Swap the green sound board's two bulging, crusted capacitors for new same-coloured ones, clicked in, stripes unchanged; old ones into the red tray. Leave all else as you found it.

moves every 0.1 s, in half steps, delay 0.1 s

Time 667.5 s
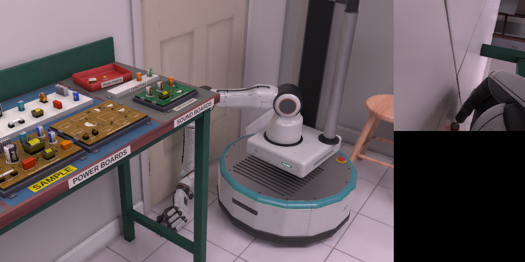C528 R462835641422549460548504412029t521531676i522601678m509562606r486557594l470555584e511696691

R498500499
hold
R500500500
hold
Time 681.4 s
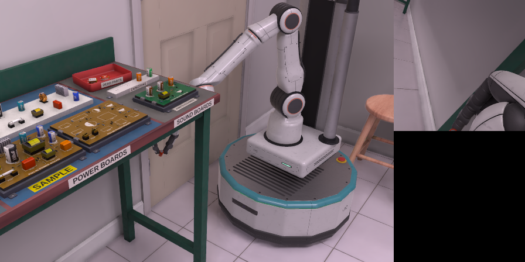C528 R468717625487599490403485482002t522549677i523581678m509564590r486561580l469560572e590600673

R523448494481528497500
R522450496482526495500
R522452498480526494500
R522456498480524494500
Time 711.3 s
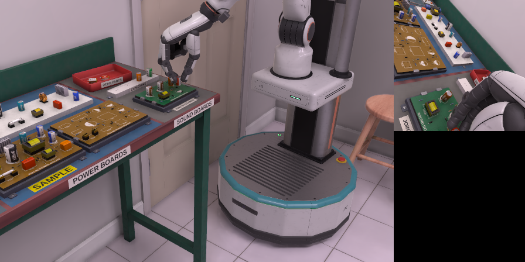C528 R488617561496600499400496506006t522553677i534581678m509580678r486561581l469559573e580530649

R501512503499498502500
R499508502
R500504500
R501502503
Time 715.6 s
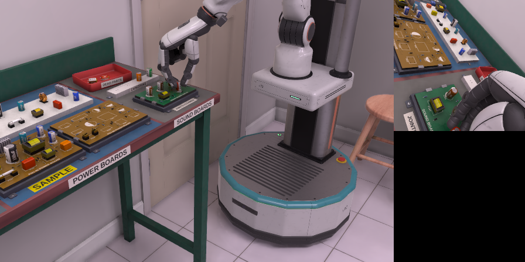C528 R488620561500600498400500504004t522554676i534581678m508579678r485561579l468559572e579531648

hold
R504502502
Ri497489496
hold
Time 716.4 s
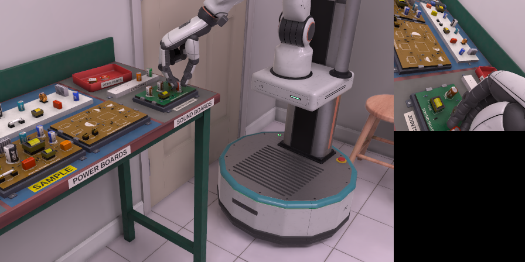C528 R488620561500600498400500504003t522555676i534581678m508578678r485561579l468559572e579530648

hold
hold
R503508504t501518493i497488495m500493497
Rt501519493i497487495
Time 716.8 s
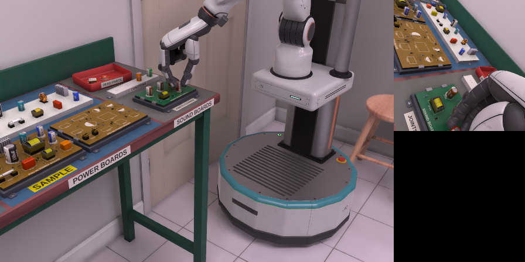C528 R488620561500600498400500504003t522555676i534581678m508578677r485561579l468559572e579530648

R504508505m500492497
hold
hold
hold
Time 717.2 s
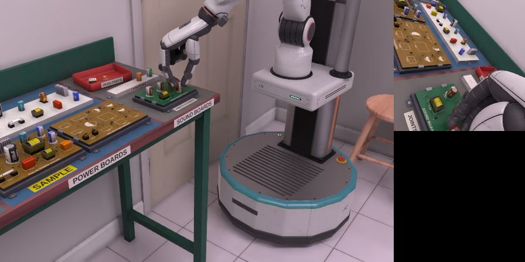C528 R488620561500600498400500504003t522556676i534581678m509578678r485561579l468559572e579530648

R503510504
hold
R503512504
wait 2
R503510504
R503506504
R503504504
R503500504
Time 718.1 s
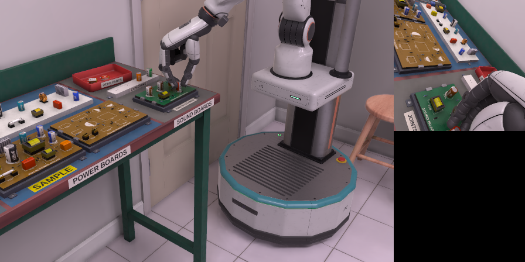C528 R488620561500600498400500504003t522556676i534581678m509578678r485561579l468559572e579530648

R503496504
R504494502
R502492501
R501492503
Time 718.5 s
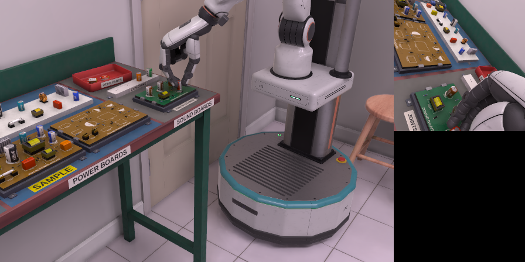C528 R489619561500600498400500504003t522555676i534581678m509578678r485561579l468559572e579530648

R501494503
hold
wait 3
R498500504
R496500503499500502500
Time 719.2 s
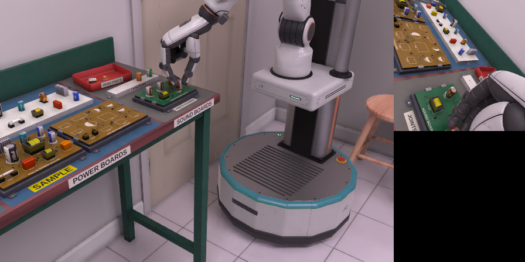C528 R489619561500600498400500504003t522555676i534581678m509578678r485561579l468559572e579530649

R496500503498500504500
hold
R501500503
R501502503
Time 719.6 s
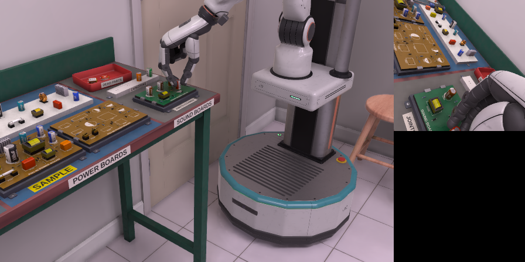C528 R488619561499600498400499504003t522555676i534581678m509578678r485561579l468559572e580530649

hold
R502500501
R502502501
Ri497486494
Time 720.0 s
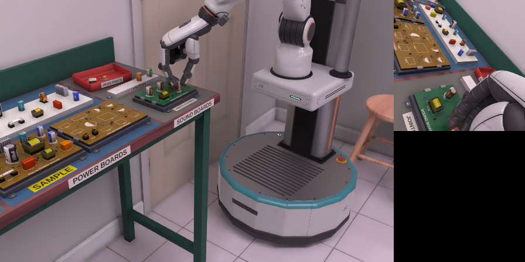C528 R488620561499600498400499504003t522556676i534581678m509578678r485561579l468559572e579530649

hold
hold
R501498503
hold
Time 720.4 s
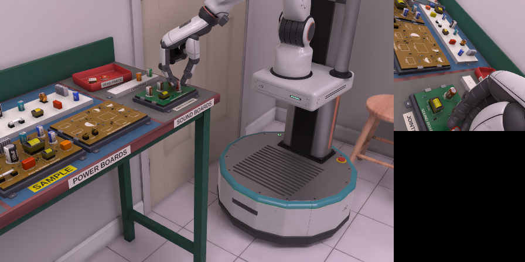C528 R488620561499600498400499504003t522555676i535581677m509578678r485561579l468559572e579530649

R500496500
hold
R502496501
R503500504
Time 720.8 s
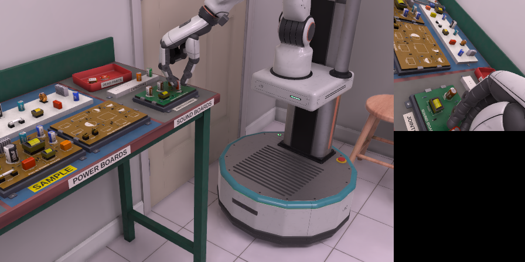C528 R488619561499600498400499504003t522555676i535581677m509578678r485561579l468559572e579530649

R501502503
hold
R501502503
hold
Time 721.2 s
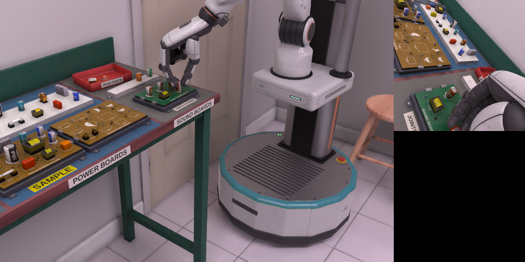C528 R488620561499600498400499504003t522555676i535581677m509578678r485561579l468559572e579530649

R502500501
hold
hold
R501502503
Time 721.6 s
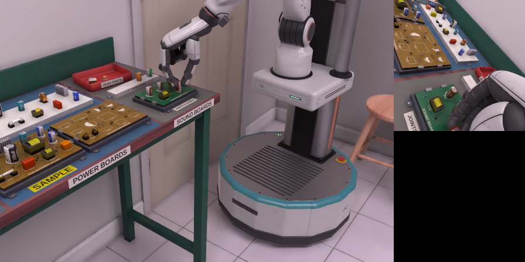C528 R488620561499600498400499504003t522555676i535581677m509578678r485561579l468559572e579530649

hold
R501504503
R501506503
R501508503
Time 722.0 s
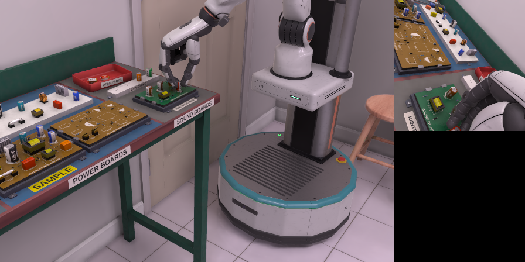C528 R488620561499600498400499504002t522555676i535581677m509578678r485561579l468559572e580530649

hold
R499510502
hold
hold
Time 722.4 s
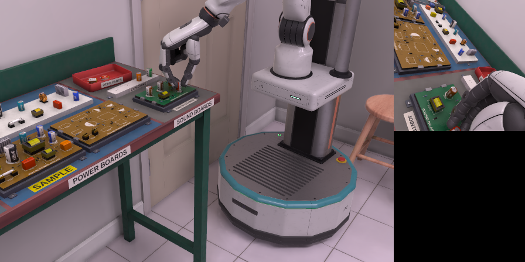C528 R488620561498600497400498504002t522555676i535580677m509577678r485561579l468559572e579530649

R501510503
R501512503
R501514503
hold
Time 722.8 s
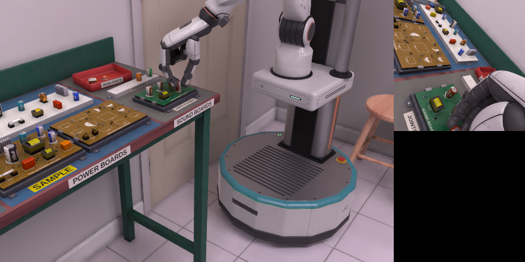C528 R488621561498600497400498504002t522555676i535580677m509577677r485561579l468559572e579530649

R501514503
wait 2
R503516504
hold
R503518504
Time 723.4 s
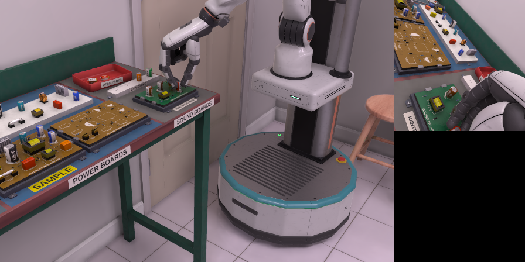C528 R488621561498600497400498504002t522555676i535580677m509577677r485561579l468559572e580530649

hold
R501518503
R501518503
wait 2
Rt503523492i496485495m500493497
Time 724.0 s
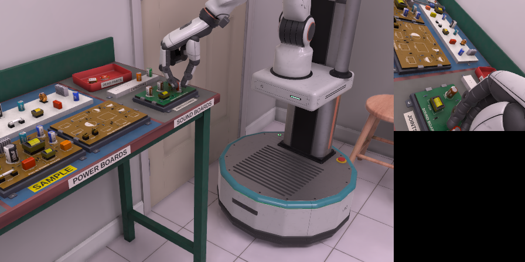C528 R488621561498600497400498504002t522555676i535580677m509577677r485561579l468559572e580530649

Rt503524491i496484494
R503518504501502498500
R503518504501504498500
R501518503501506498500
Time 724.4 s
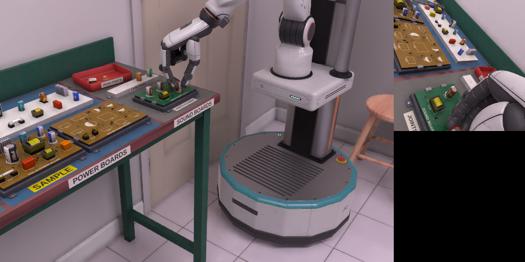C528 R488621561498600497400498506002t522555676i535580677m509577677r485561579l468559572e580530649

R501518503501506498500
R501518503501506498500
R501518503501506498500
Rt502525490i496488496m499490495
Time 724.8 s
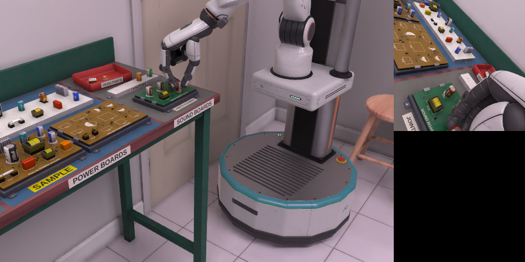C528 R488621561498600497401498510002t522555676i535580677m509577677r485561579l468559572e579531648

hold
hold
R501518503503496499500
R501518503503492499500
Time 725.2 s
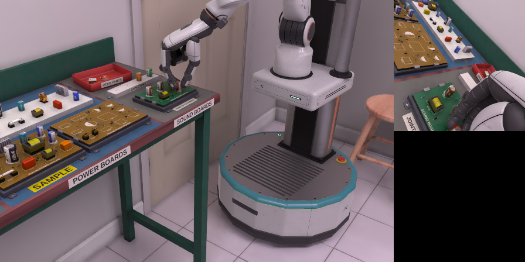C528 R488622561498600497400498509001t522556676i534582678m508576677r485561579l468559572e579531647

R501514503501492498500
R500514504501492498500
R500514504501492498500i496485494
R502514505501490498500
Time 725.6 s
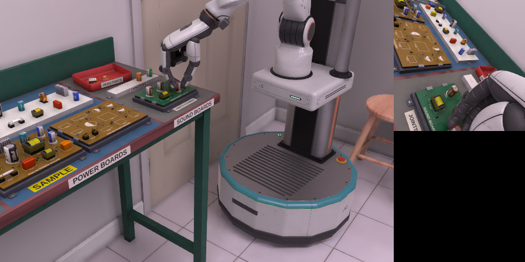C528 R488622561498600497400498504001t522557675i534582678m508576676r485561579l468559572e579530648

R502514505501490498500
R500514504501492498500
hold
R503514504500498500500
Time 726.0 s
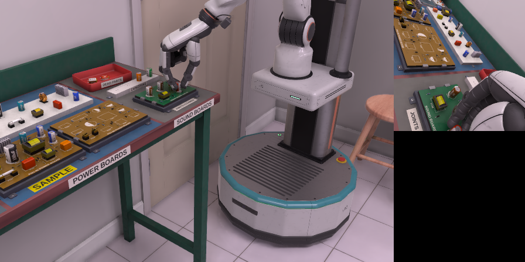C528 R488622561498600497400498497001t522557675i534582678m508576676r485561579l468559572e580530650

hold
hold
R500516504t500523491i497484494m500492496
R500518504
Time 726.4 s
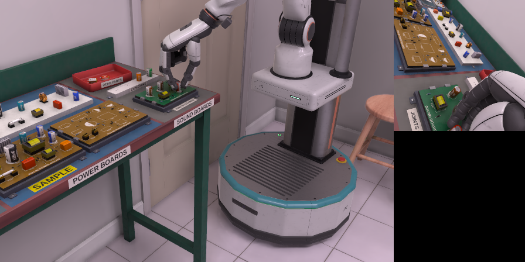C528 R488622561498600497400498497001t523557675i534582678m508576676r485561579l468559572e580530650

R503520504
R501516503
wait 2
R501512503t499517494i497489496m500496498
R501508503t498512496i497491497m501498500r500501499
R501504503t498508498i498492498m501499501
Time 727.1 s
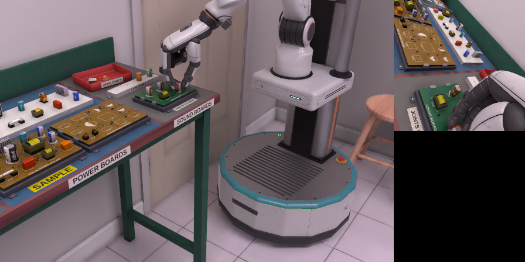C528 R488623561498600497400498497001t522557676i535582678m508576676r485561579l468559572e580530650

R501500503t498506498i498493498m501500501
Rt497505498i498494498m500501500
Rt498504498m500502500
Rt499503499i498495498m501502501r500500501
Rt501502500r500499502l501499501
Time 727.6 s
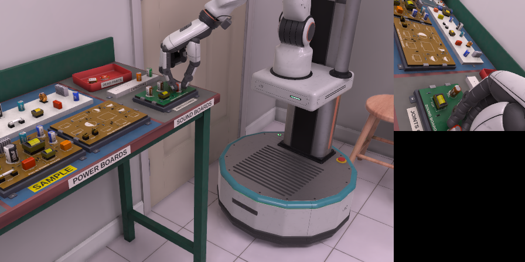C528 R488622561498600497400498497003t520555676i535583678m509576676r485561580l468559572e580530650

Ri499495499l501499502
Rt501502500r500499502l501499503
R502500501r500499502
Rt501501499m500502501r500499503l501499502
R502498501l501499502
R502496501
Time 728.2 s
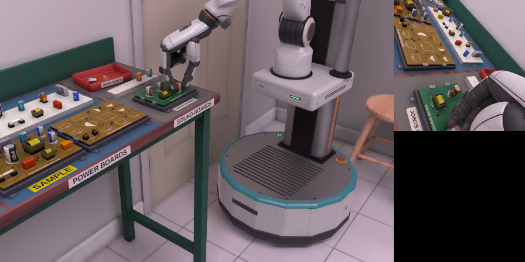C528 R488622561498600497400498497004t520555676i535584679m509577677r486559583l469558575e580530650

Rr500500501
R502496501t502502500l501500501
Ri498495498
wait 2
Rt500501500i500497499
Rt499500500i501500500m500499500
Rt500499500i500501500m500501500
Rt500498500i500502500m500502500
Rt500497500i499502500m500503500
Rt500497500i500502500m500504500
